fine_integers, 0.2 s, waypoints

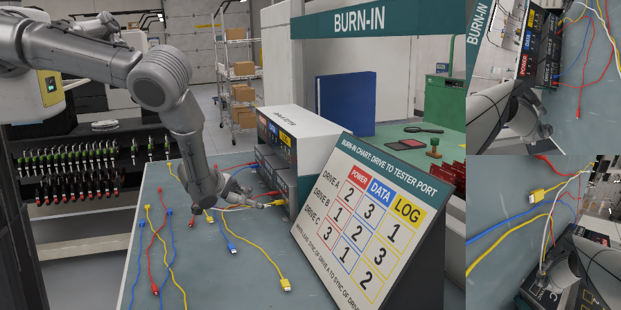R 660 -129 54, 87 -17 -46, 5 96 -27, 0, tips 16 37 135, 17 59 136, 7 48 68, -11 47 60. L 510 425 207, 35 46 -82, -80 60 0, 11, tips 15 -31 134, 17 -70 135, 7 -47 80, -11 -44 71. Base. Camera 458 -1195 523, 12 95 -28, 99 -15 -7
66022,-12921,5401,-1129,20564,-3090,2,1628,3735,13517,1749,5877,13553,701,4837,6765,-1082,4689,6019,51003,42467,20749,-11510,22943,3642,1116,1532,-3103,13438,1669,-6982,13529,662,-4697,8006,-1066,-4354,7102,0,0,0

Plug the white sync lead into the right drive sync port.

67897,-13431,4761,-964,20686,-1156,0,1828,6436,12516,2272,3396,12362,697,4838,6850,-1081,4695,6021,50999,42500,20746,-11514,22939,3648,1096,1564,-3097,13438,1649,-7026,13531,630,-4716,7950,-1063,-4333,7025,-3,-4,0
